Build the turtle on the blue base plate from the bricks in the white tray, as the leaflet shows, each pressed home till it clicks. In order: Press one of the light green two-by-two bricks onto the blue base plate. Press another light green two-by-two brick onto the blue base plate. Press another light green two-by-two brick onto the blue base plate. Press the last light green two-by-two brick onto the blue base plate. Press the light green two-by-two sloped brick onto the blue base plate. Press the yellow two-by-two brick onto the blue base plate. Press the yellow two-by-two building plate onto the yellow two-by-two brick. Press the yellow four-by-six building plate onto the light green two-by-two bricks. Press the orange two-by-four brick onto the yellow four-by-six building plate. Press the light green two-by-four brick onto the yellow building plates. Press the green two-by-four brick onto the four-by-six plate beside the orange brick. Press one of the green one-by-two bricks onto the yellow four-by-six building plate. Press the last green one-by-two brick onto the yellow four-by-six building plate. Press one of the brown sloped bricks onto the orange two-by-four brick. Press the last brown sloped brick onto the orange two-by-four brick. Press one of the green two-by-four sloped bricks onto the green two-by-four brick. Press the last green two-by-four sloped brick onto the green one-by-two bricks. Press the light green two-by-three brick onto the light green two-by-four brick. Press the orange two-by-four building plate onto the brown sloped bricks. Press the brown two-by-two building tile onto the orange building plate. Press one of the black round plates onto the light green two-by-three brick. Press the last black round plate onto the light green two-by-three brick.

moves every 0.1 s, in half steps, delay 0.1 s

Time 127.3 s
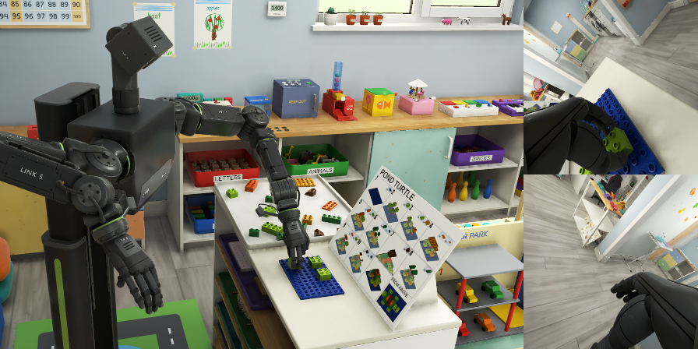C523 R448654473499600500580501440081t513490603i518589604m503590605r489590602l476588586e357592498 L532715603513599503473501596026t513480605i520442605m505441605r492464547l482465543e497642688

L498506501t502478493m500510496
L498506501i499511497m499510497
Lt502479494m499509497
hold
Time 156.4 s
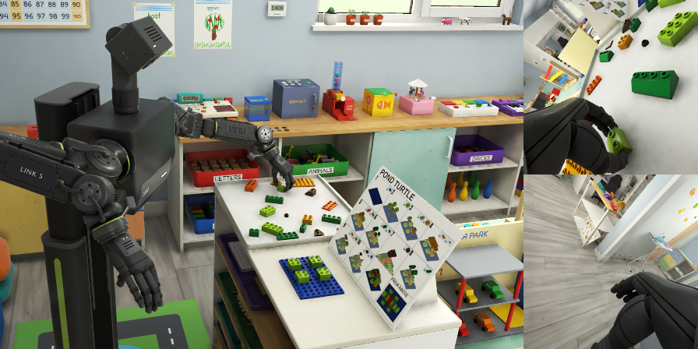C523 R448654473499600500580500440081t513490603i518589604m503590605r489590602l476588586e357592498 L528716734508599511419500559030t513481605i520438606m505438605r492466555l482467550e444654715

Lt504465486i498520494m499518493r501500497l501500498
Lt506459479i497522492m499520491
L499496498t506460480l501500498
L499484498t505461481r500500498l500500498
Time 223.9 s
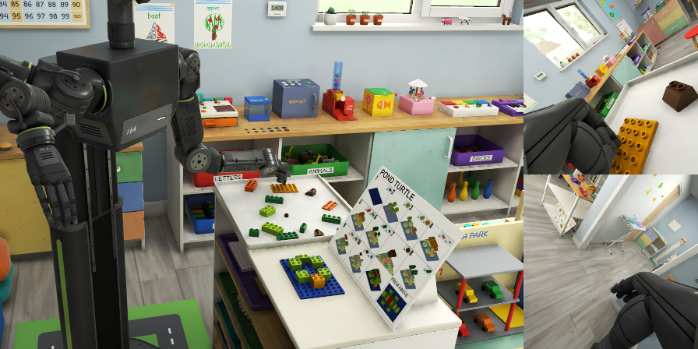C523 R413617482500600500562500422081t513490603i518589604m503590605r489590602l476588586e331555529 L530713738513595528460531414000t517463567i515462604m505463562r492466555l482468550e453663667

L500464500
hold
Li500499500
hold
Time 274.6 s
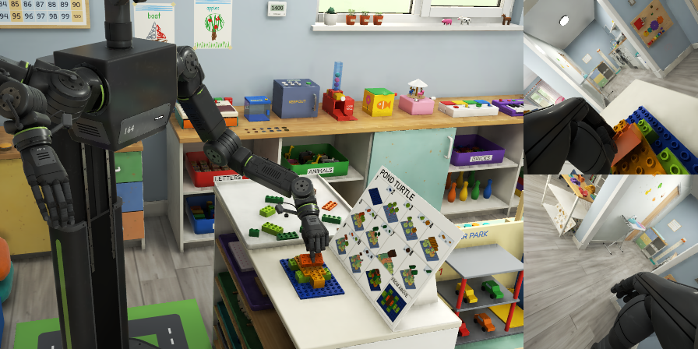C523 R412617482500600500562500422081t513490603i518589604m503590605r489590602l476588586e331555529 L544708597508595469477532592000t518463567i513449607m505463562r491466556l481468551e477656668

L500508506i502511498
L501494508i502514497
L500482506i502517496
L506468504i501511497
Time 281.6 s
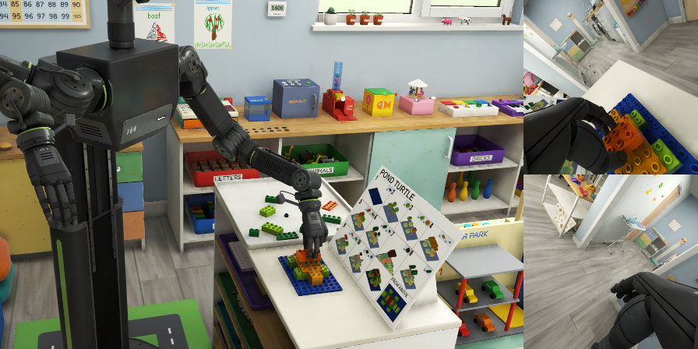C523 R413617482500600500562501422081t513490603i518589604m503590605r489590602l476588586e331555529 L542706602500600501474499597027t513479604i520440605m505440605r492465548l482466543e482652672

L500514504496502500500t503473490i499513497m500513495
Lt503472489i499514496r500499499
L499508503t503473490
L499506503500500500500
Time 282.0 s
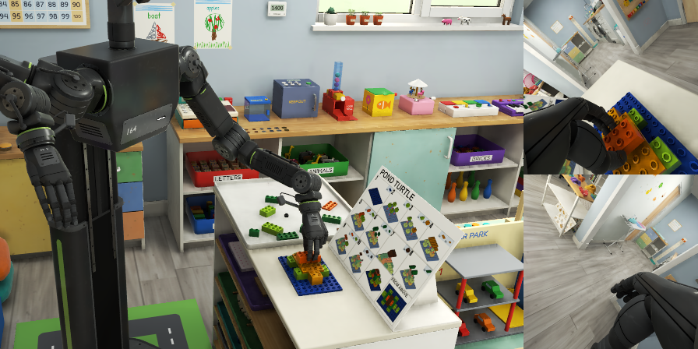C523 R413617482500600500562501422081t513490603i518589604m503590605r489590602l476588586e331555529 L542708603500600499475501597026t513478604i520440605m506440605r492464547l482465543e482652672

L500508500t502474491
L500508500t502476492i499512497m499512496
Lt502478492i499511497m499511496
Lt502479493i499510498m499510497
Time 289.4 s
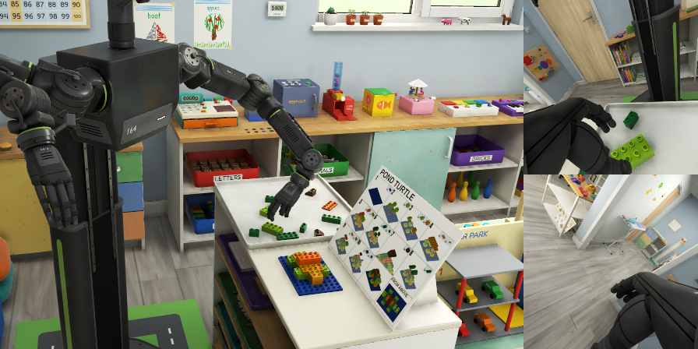C523 R413617482500600500562501422081t513490603i518589604m503590605r489590602l476588586e331555529 L520704654477596516557500582046t513490605i519432605m506431605r492466555l482467550e497619697

L491524506
L484544509
L484556509
L491554506
L496548502
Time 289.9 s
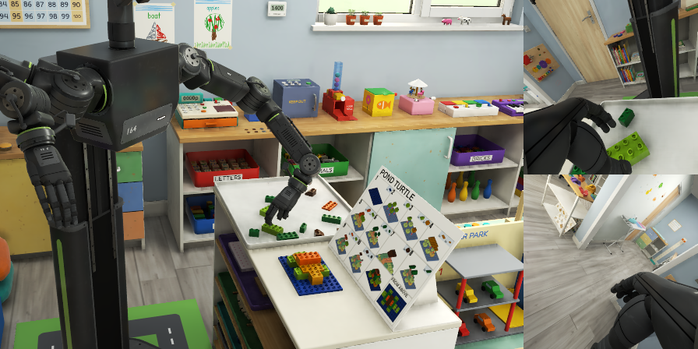C523 R413617482500600500562501422081t513490603i518589604m503590605r489590602l476588586e331555529 L519708655477596516557500582046t513490605i519432605m506431605r492466555l482467550e497622696

L498538501
L500524500
hold
hold
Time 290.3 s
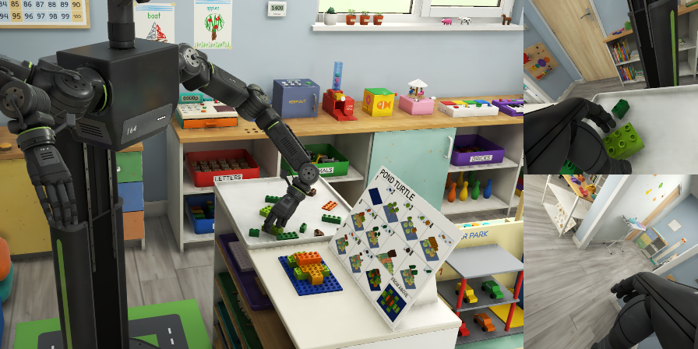C523 R413617482500600500562501422081t513490603i518589604m503590605r489590602l476588586e331555529 L518716655477596515557500582046t513490605i519432605m506431605r492466555l482467550e496626692

L498502501
L498502501
hold
Lt500494500i501505500m500506500
Lt500489500i501511500m500511500
Lt500495500i500502500m500502500
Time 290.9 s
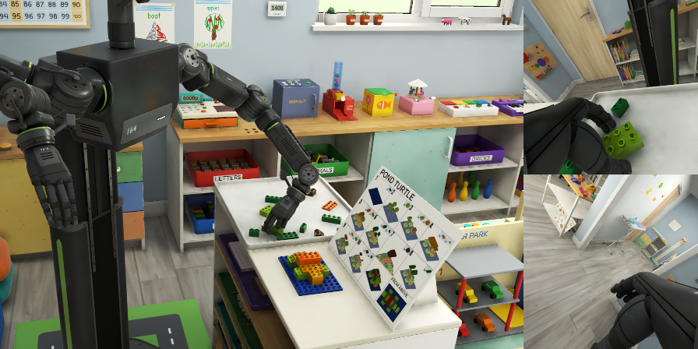C523 R413617482500600500562501422081t513490603i518589604m503590605r489590602l476588586e331555529 L518716655477596516557500582044t513489605i520433605m506432605r492466555l482467550e496626692

Lt501481496i499509498m499508498r500500498l500500498
Lt500498500i500504500m500504500r499500500l499500500
Lt500502500i500500501m500502500r500500501
Lt501486496i499507498m500506498r500499500l500499500
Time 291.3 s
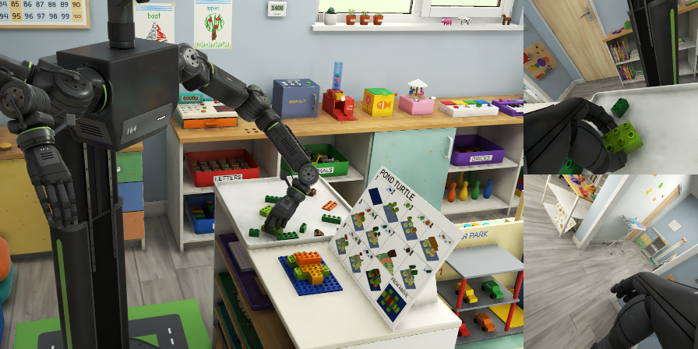C523 R413617482500600500562501422081t513490603i518589604m503590605r489590602l476588586e331555529 L518716656477596516557500582028t513480604i520439605m505439605r492466554l482467549e496626692

Lt504467487i498514495m499513495r500500498l501500498
Lt505459479i498521492m499518492l501499498
Lt505461480r500500498l501500498
L498496501t505461480i498522492m499520491r500500498l501500498
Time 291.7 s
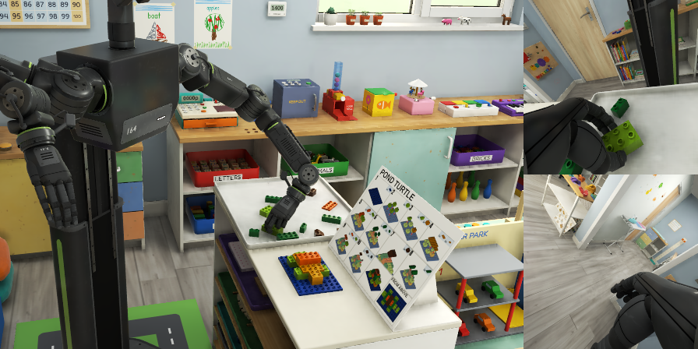C523 R413617482500600500562501422081t513490603i518589604m503590605r489590602l476588586e331555529 L518716656477596516557500582025t513478604i520440605m505440605r492466553l482467548e496626692

L498484501t505463481i497521493m499519492r500500498l500500498
L500468500t504467485i497518495m500517494r500500498l500500498
L500452500t503471489i497515496m500514495r500500498l500500498
L500454500t502475491i498514497m500512496r500500498
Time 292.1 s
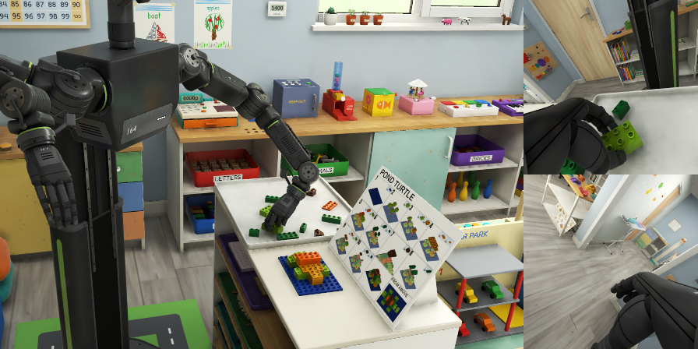C523 R413617482499600500562501422081t513490603i518589604m503590605r489590602l476588586e331555529 L518714655477596516557500582025t513478604i520440605m505440605r492466551l482467546e496625694

L498470501t502478493i499512497m500511496r500500498l500499498
L498488501t502481494m500510497r500499498
Lt501482494i499511497m500509497
Lt501483495i499509498m499508497l500499499
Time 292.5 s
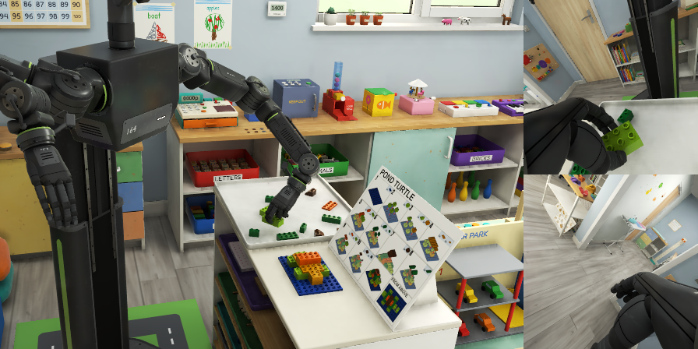C523 R413617482500600500562501422081t513490603i518589604m503590605r489590602l476588586e331555529 L518708655477596516557500582026t513479604i520440605m506440605r492466549l482466544e496621697

Lt502481495i499510498m499509497r500499499
L497498499t503474491i499514497m499512496
L495484489500498500500t503472490i499514496m500513496
L492470475500494500500t503473490r499499499
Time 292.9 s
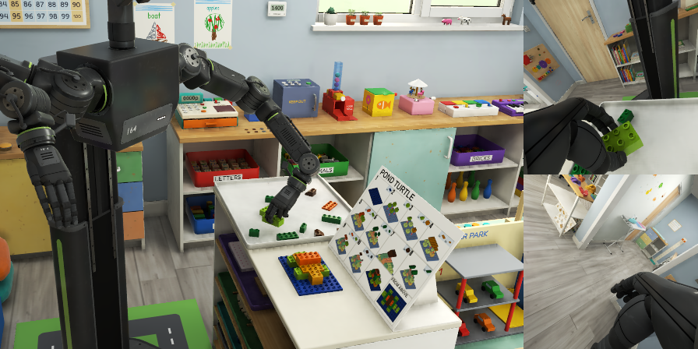C523 R413617482499600500562501422081t513490603i518589604m503590605r489590602l476588586e331555529 L518707655477596516557500582026t512479604i520440605m505440605r492465547l482465543e496621697

L488464449500486500500t503475491i498513496m500512496
L483466425500476500500t502476492i498512497m499511496e504480509
L483474410500466500500t502478492i499511497m499510496e506484504
L488482406498458501500t502478493e504494500
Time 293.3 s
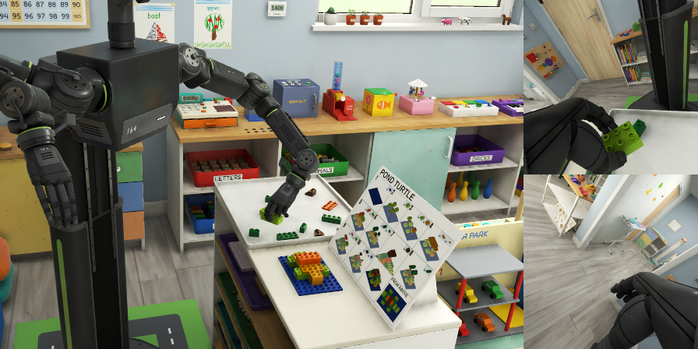C523 R413617482499600500562500422081t513490603i518589604m503590605r489590602l476588586e331555529 L517702648477596514551500586026t512479604i520441605m505440605r491464547l482465543e496618699

L492488411498454501500t502479494m500509497
L499494416498452501500i499510498
L502498426498452501500
L507498432497452499500
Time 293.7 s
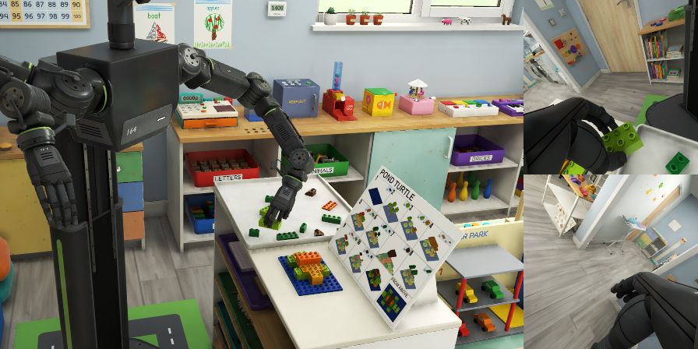C523 R413617482499600500562501422081t513490603i518589604m503590605r489590602l476588586e331555529 L515699634474596509531499595026t512479604i520441605m505440605r491464547l482465543e497618698

L510500440497452499500t502480494
L514500445497452499500
L516500448497452499500t502482494i498509497m500508497
L517500452499450498500t502481494
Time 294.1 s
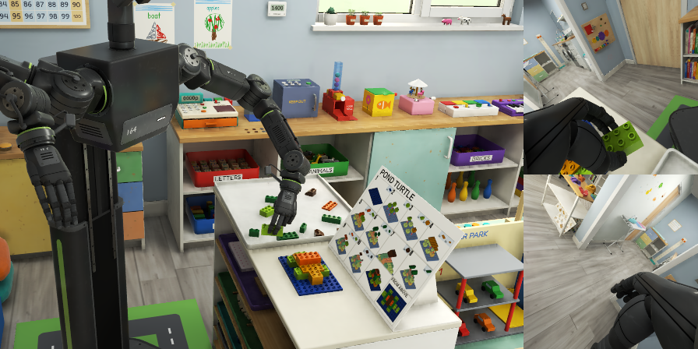C523 R413617482500600500562501422081t513490603i518589604m503590605r489590602l476588586e331555529 L517699622472596500501500600026t512479604i520441606m505440605r491464547l482465543e497619697

L518500454499450498500i499510498m499509497
L521498457497452499500t503474491i499513497m499512496
L523498461497452499500t504468486i498517495m499516494
L524498464498452501500
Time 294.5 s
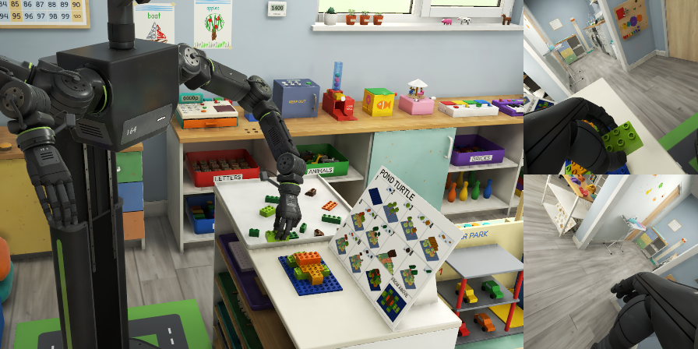C523 R413617482500600500562501422081t513490603i518589604m503590605r489590602l476588586e331555529 L520699613474596493472500596026t512479604i520440605m505440605r491464547l482465543e498620696

L523500465500452500500t504469487
L523500467500452500500t504470488
L524500469499452498500t503473490i499516496m500514495
L526500472499452498500t503476492i499513497m500512496
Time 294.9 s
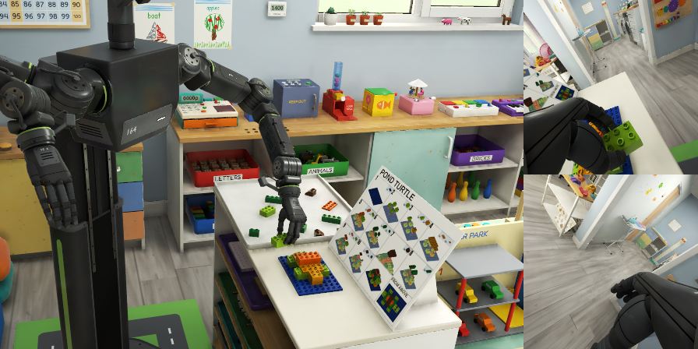C523 R413617482499600500562501422081t513490603i518589604m503590605r489590602l476588586e331555529 L524698607477596486447500585026t513479604i519440605m505440605r491464547l482465543e498622694

L526500474499452498500t502478493i499512497m500511496
L527500476499450498500t502481494i499510498m499510497
L528502478499450498500t502483495i499509498m499509497
L528502478499450498500t501484496m499508498
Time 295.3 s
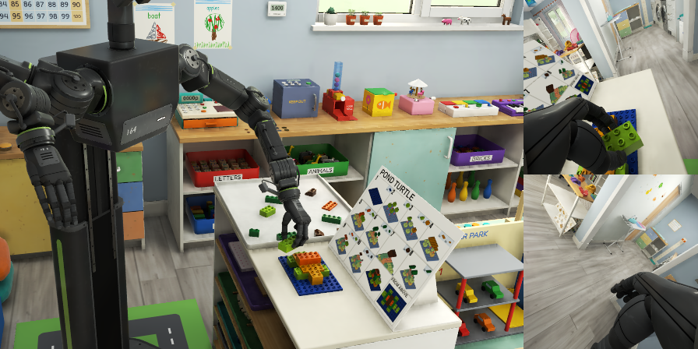C523 R413617482500600500562501422081t513490603i518589604m503590605r489590602l476588586e331555529 L529698602482596480426500567026t513479604i520440605m506440605r491464547l482465543e495629692

L528504478502450499500
L527504481502452499500t501481494i499511497m500509497
L525504481502452499500t502479494m500510497e485540463
L526504483499452498500t502478493e488536460
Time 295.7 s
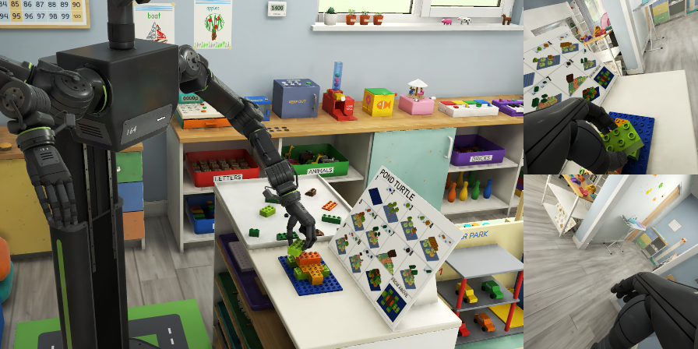C523 R413617482500600500562501422081t513490603i518589604m503590605r489590602l476588586e331555529 L534698598488596476410500544026t513480604i520441605m505440605r491464547l482465543e492637687

L526504483499450498500t503476492i499512497m500512496
L526506483502450499500
L524506484502452499500
L524508486502452499500m499511496
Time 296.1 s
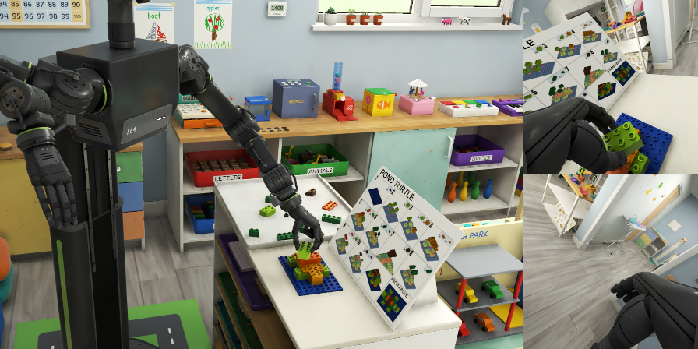C523 R413617482500600500562501422081t513490603i518589604m503590605r489590602l476588586e331555529 L539698594496596473401501517026t513479604i520441605m506441605r491464547l482465543e489644680

L524510486502452499500
L523512488502452499500t502478493i498511497
L517518489500456500500
L512526493500464500500
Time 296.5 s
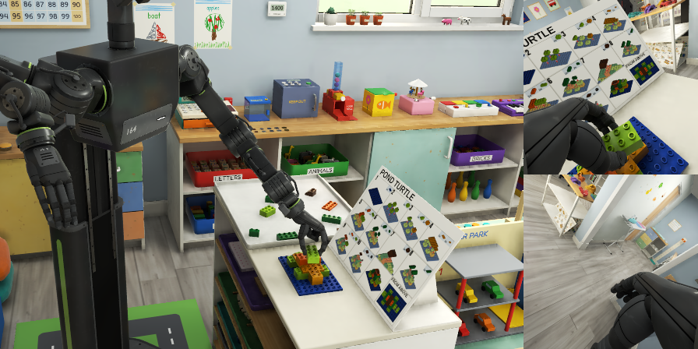C523 R413617482500600500562501422081t513490603i518589604m503590605r489590602l476588586e331555529 L544699592504596474401501489026t513479604i520441605m505441605r491464547l482465543e487649670

L506522498502476499500
L503514501
hold
hold
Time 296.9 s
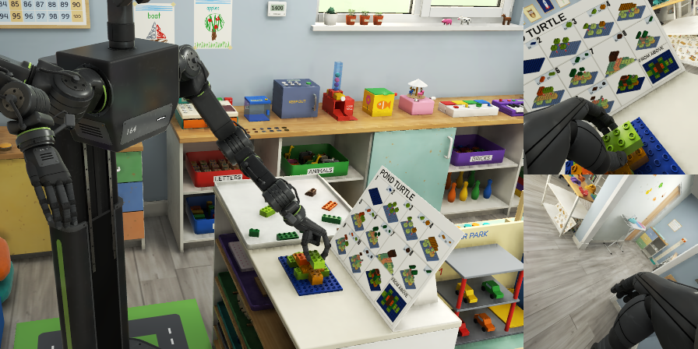C523 R413617482500600500562501422081t513490603i518589604m503590605r489590602l476588586e331555529 L545702590508596475404501473026t513479604i520441605m505441605r491464547l482465543e486652663

hold
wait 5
L500510504
L500520504
L500528504498500501500
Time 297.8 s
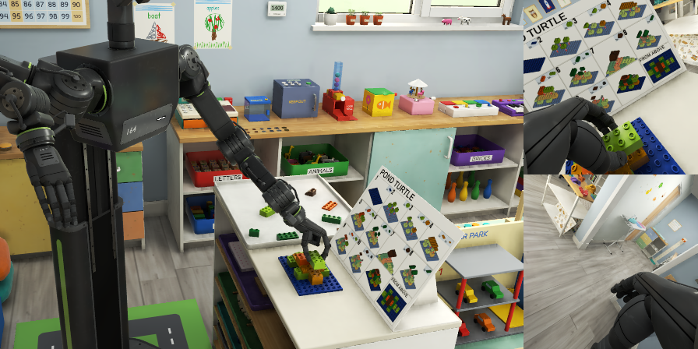C523 R413617482500600500562501422081t513490603i518589604m503590605r489590602l476588586e331555529 L545703590509597475404502473026t513479604i520441605m505441605r491464547l482465543e485652663

L499530503
L497524503
L498514505
L498508505
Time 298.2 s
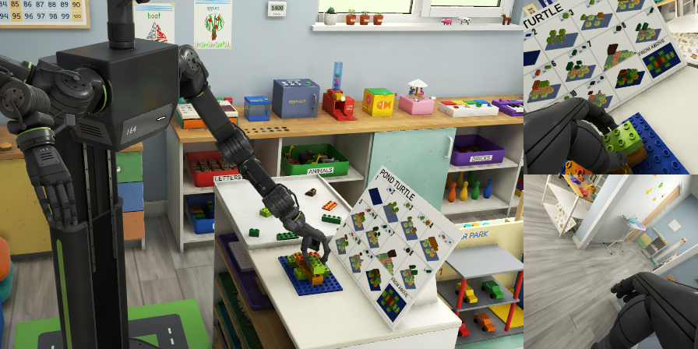C523 R413617482500600500562501422081t513490603i518589604m503590605r489590602l476588586e331555529 L545707591508596475404501473026t513479604i520441605m505441605r491464547l482465543e484653662

Le509494505
L499506503
L501506502
L499508503
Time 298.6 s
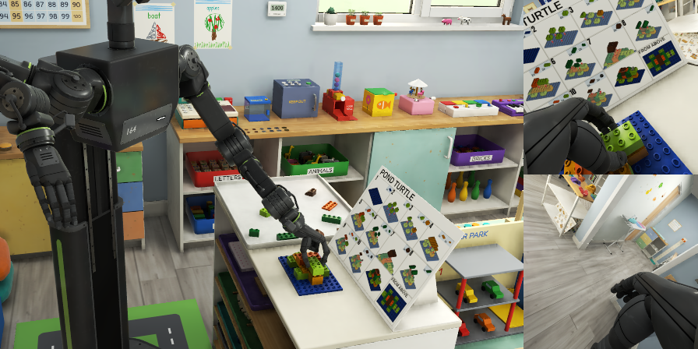C523 R413617482500600500562501422081t513490603i518589604m503590605r489590602l476588586e331555529 L545708591508596475404501473026t513479604i520441605m505441605r491464547l482465543e485653663

hold
L499506503
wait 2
L499508503
L499512503
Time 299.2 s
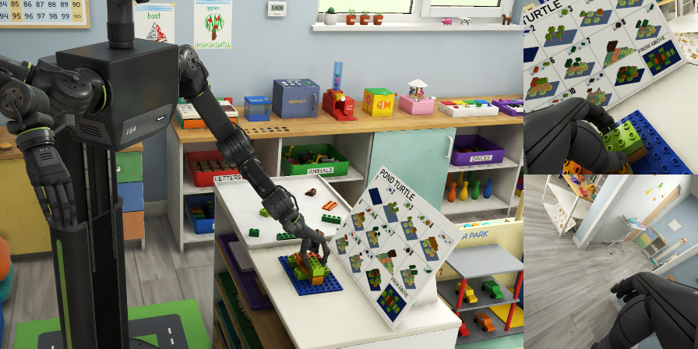C523 R413617482500600500562501422081t513490603i518589604m503590605r489590602l476588586e331555529 L545709591508596475404501473026t513479604i520441605m505441605r491464547l482465543e485653663

L499516503
L498520501t501477492i499511498
L498522501501500502500
L499526503t501475491i499512497m500512496
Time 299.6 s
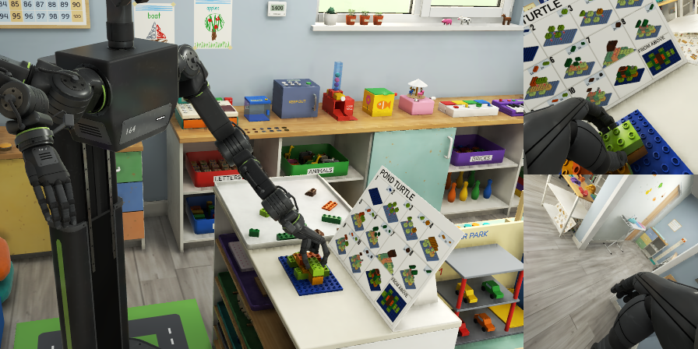C523 R412617482500600500562500422081t513490603i518589604m503590605r489590602l476588586e331555529 L545709591509596474404501473026t513479604i520441605m505441605r491464547l482465543e485653662

L501528502t502473490i498514496m499514495
L501530502t503471489i498516495
L501526502t503470488i498517495m499515495
L499522503t503468487i498517495m500516495
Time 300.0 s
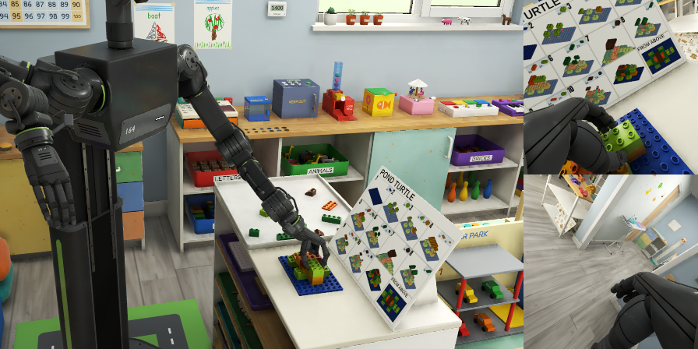C523 R412617482500600500562500422081t513490603i518589604m503590605r489590602l476588586e331555529 L545710591509596474404501473025t513479604i520441605m505441604r491464547l482465543e485653662

L499512503t503467486i498518495
L501500502
L500500500t502469488i497517495m498515495
L500500500t502472490i497515496m498514496
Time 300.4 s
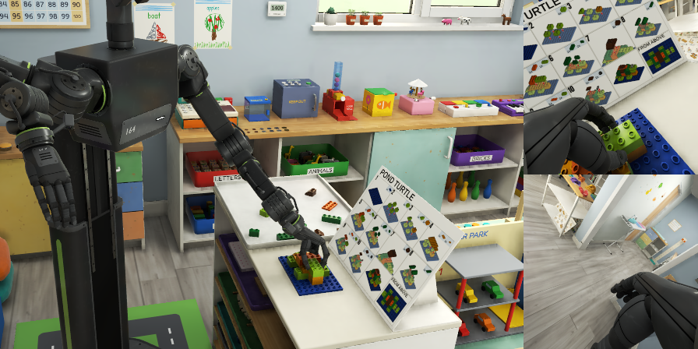C523 R413617482500600500562500422081t513490603i518589604m503590605r489590602l476588586e331555529 L545710591508596475404501473025t514479604i521441605m506441605r491464547l482465543e485653662

Lt502476492i498512497m499511497
Lt502480494i499510497m500509497
Lt502483495i499509498m500508497
Lt501485496i499508498m500507498
Lt501492498i500504499m500504499
Lt500499500i500501500m500501500
Lt500501500i500499500m500499500
Lt500501500i500498500m500498500
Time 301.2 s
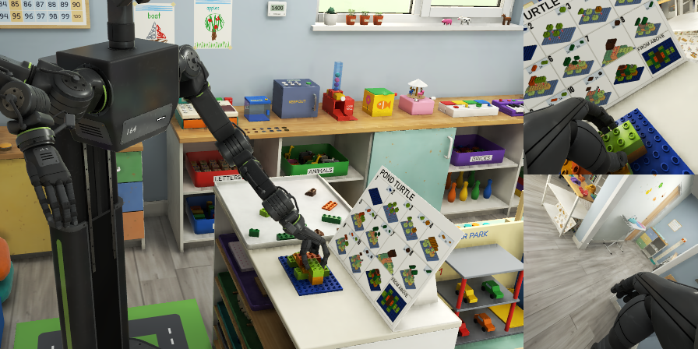C523 R413617482500600500562501422081t513490603i518589604m503590605r489590602l476588586e331555529 L545710591508596475404501473029t513481604i520440605m505440605r491464547l482465543e485653662

Lt500501500i500498500m500498500
Lt500502500i500497500m500497500
Lt500509500i500493500m500491500r500500502l500501502
Lt500513500i500488500m500484500r500501503
Lt500516500i500484500m499477499r500502506l501502505
Lt500517500i500486500m499475498r500501503l500501502
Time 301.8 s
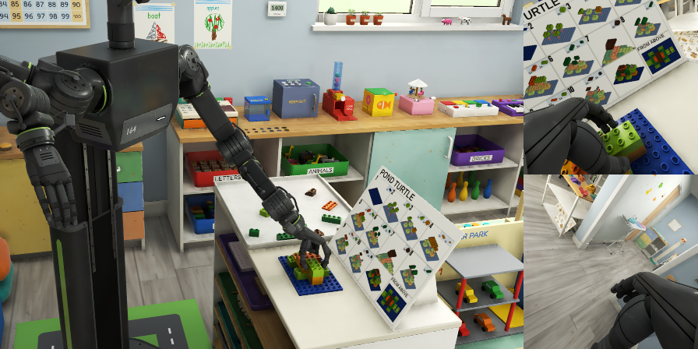C523 R413617482500600500562501422081t513490603i518589604m503590605r489590602l476588586e331555529 L545710591508596475404501473046t513489605i520431606m506430605r491465548l481466544e485653662

Li500490500m500490500r500500502l500500501
Lm500501501r500500502l500500501
hold
hold
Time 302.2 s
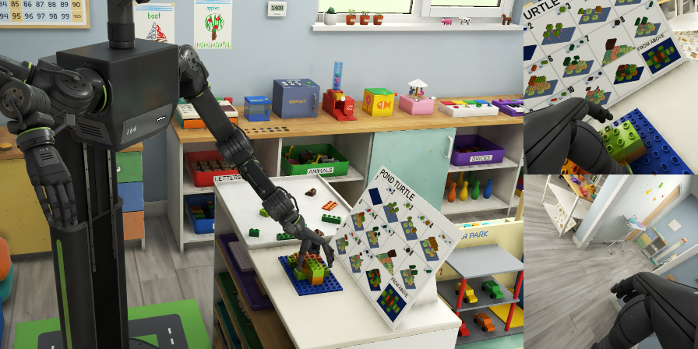C523 R413617482500600500562501422081t513490603i518589604m503590605r489590602l476588586e331555529 L545710591508596475404501473079t513506605i520416606m505412605r491466552l481466547e485653662

Lm500502500r500500502l500500501
Ll500500501
L499500503l501500501
Ll501500501
L499492503
L499482503l500500501
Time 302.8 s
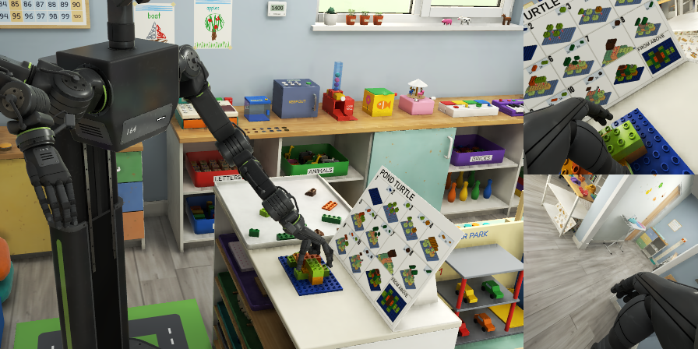C523 R413617482500600500562501422081t513490603i518589604m503590605r489590602l476588586e331555529 L545710591508596475404501473078t513506605i520416606m505416605r491466555l482467549e485653662

L498468505
L497456514497500499500
L489454537495500498500
L479464571490498497500
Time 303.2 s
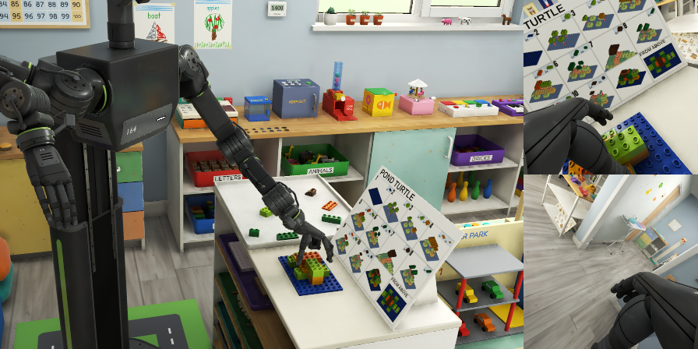C523 R413617482500600500562501422081t513490603i518589604m503590605r489590602l476588586e331555529 L545705592508596475404501473078t513506605i520416606m505416605r491466555l482467550e485652664

L471480598488498498500e477472613
L465492616486498497500e469460625
L463500623488498496500e467450626
L462504623488498498500
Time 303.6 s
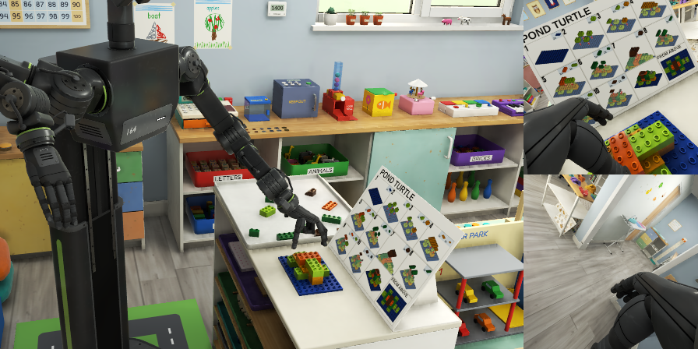C523 R413617482500600500562501422081t513490603i518589604m503590605r489590602l476588586e331555529 L542700603509595470404501472078t513506605i520416606m505416605r491466555l482467550e482649681

L462506623490498497500
L463506621493498499500
L465508616495500498500
L467512604496500500500
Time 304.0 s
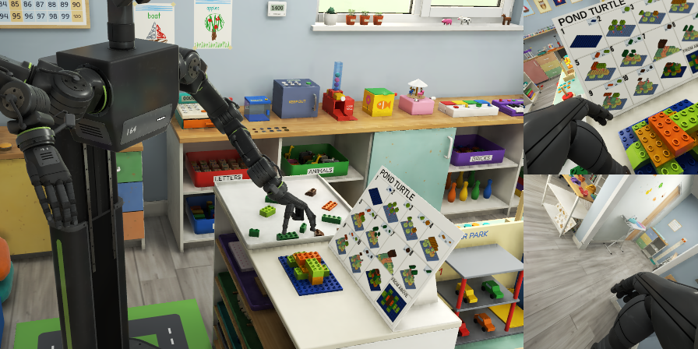C523 R413617482500600500562501422081t513490603i518589604m503590605r489590602l476588586e331555529 L535700626512592463404500470078t513506605i520416606m505416605r491466555l482467550e475638700

L473518589
L478524569e489452537
L485522547e494470522
L491516525e498482512
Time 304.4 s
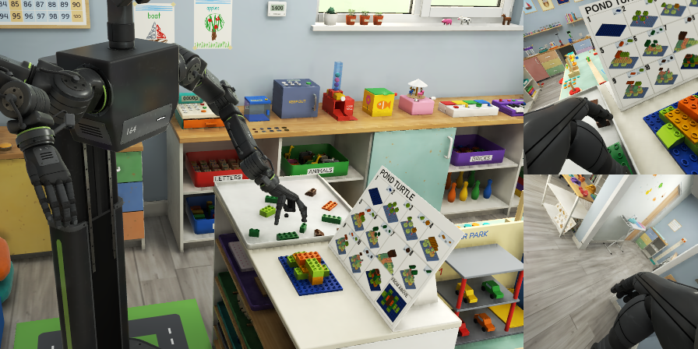C523 R413617482500600500562500422081t513490603i518589604m503590605r489590602l476588586e331555529 L530702642512591461404500471078t513506605i520416606m505416605r491466555l482467550e471628711

hold
hold
hold
hold
hold
